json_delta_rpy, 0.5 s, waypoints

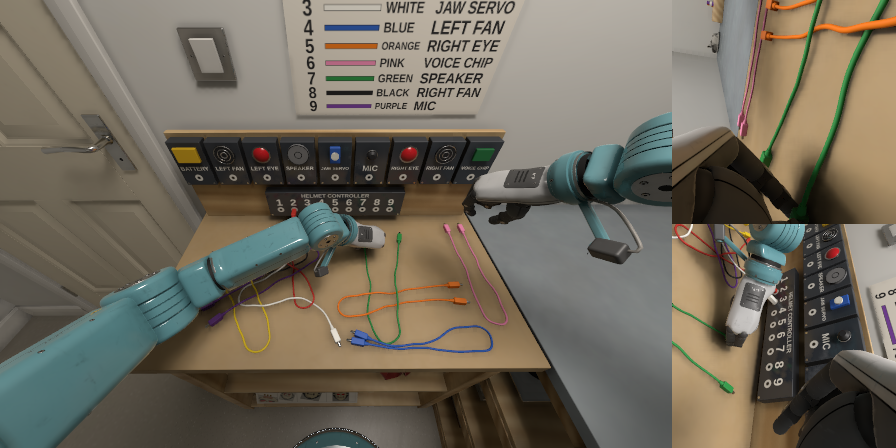R 490 -272 194, 35 -24 -91, 57 82 0, 11, tips 15 29 124, 15 66 126, 6 43 74. L 576 -75 15, 59 0 -81, 0 100 0, 0, tips 15 -36 124, 16 -57 126, 6 -36 72. Base. Head 0 46. Camera 177 0 493, 70 0 -72, 0 -100 0

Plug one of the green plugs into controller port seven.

{"right": {"position": {"x": 0.2, "y": 0.0, "z": -0.1}, "thumb": {"thumb_x": 0.1, "thumb_y": -0.2, "thumb_z": 0.0}, "index": {"index_x": -0.1, "index_y": 0.5, "index_z": 0.0}, "middle": {"middle_x": -0.1, "middle_y": 0.2, "middle_z": 0.1}}, "left": {"position": {"x": 0.2, "y": 0.2, "z": 41.6}, "rotation": {"roll": 0.2, "pitch": -0.2, "yaw": 0.1}, "thumb": {"thumb_x": 4.0, "thumb_y": -27.6, "thumb_z": -12.5}, "index": {"index_x": 5.9, "index_y": 28.7, "index_z": -14.9}, "middle": {"middle_x": -0.1, "middle_y": 0.1, "middle_z": 0.0}}, "head": {"pan": 0.1, "tilt": 0.0}}
